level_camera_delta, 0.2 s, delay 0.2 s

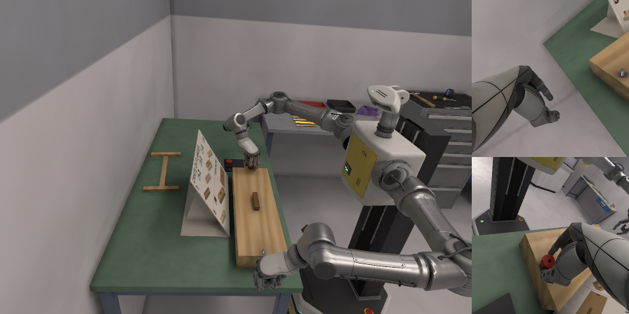R 129 780 1244, 0 100 0, 66 0 -75, 21, tips 14 25 134, 16 77 135, 7 47 80, -11 43 71. L 146 763 561, 0 100 0, 100 0 1, 14, tips 15 -29 134, 16 -72 135, 7 -47 80, -11 -43 71. Base. Camera 866, 4 51 86, 100 -7 0

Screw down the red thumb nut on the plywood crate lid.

R500500500501443500501t500500500i500500500m500500500r500501500 L500500500t500501499i500500500m500500500r500500500 B500500500
